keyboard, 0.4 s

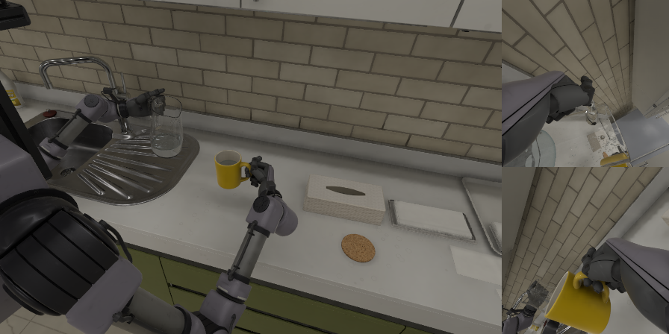R -10 553 672, -83 -4 56, 56 5 83, 0, tips 33 83 83, 20 29 90, 5 25 82, -11 37 56, -27 36 55. L -288 486 907, 89 -5 -46, -46 1 -89, 0, tips 48 -85 85, 22 -45 72, 5 -45 61, -12 -44 56, -28 -42 55. Base. Camera 749, 2 64 77, 100 -3 0

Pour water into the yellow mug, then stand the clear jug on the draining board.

R> d20 r7 s28 i1 e4 L> a3 f12 s10 k7 e2 l7
